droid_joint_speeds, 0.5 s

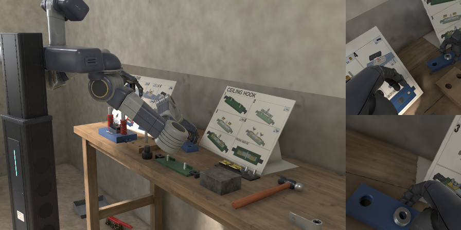R joints 67 57 -92 111 26 -76 78, 502 -241 18, 12 21 -97, 87 -50 0, 50, tips 15 15 124, 24 80 125, 7 80 126, -10 43 55, -22 41 51. L joints 44 82 -67 108 82 -74 38, 452 50 202, -15 -27 -95, -87 50 0, 70, tips 15 -4 124, 24 -89 125, 6 -89 125, -10 -40 66, -21 -39 60. Torso joints 522. Base. Camera -814 -1274 526, 75 63 -22, 64 -77 0

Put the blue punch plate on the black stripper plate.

[0.00, 0.00, 0.00, 0.00, 0.00, 0.00, 0.00, 0.61, -0.004, -0.063, 0.015, 0.002, 0.035, 0.005, 0.001, 0.034, 0.009, 0.000, 0.000, 0.000, 0.000, 0.000, 0.000, -0.24, -0.04, -0.12, -0.13, -0.19, 0.09, 0.09, 0.27, 0.000, 0.000, 0.000, 0.000, 0.000, 0.000, 0.000, 0.000, 0.000, 0.000, 0.000, 0.000, 0.000, 0.000, 0.000, 0.000, 0.000, 0.000, 0.000]
